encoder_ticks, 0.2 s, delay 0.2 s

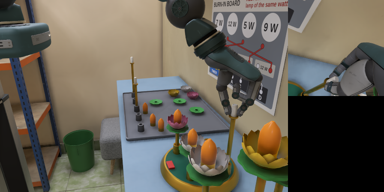R joints 32 52 89 2 0, 622 -339 989, 0 0 -100, 85 -53 0, 1, tips 15 34 124, 16 56 126, 7 45 64. Torso joints 790. Base. Camera 371 -736 1193, 12 92 -36, 99 -15 -3
2417,2643,3060,2068,2045,1,15,34,124,16,56,126,7,45,64,790,0,0,2048

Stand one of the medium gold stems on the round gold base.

2418,2648,3063,2061,2048,1,17,45,121,18,45,122,7,45,64,790,0,0,2048
